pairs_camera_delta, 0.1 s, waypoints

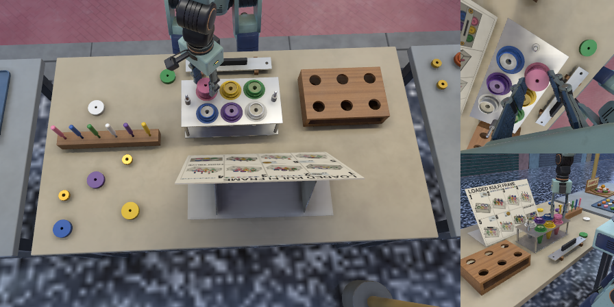R -70 -198 993, 0 32 95, -74 -64 21, 48. Base. Camera 1022, 1 -32 -95

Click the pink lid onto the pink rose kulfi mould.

position x=+0 y=+4 z=+11 rotation rx=+0.0 ry=+0.1 rz=+0.0 grip=-8 | base forward=+0 left=+0 turn_left=+0.0
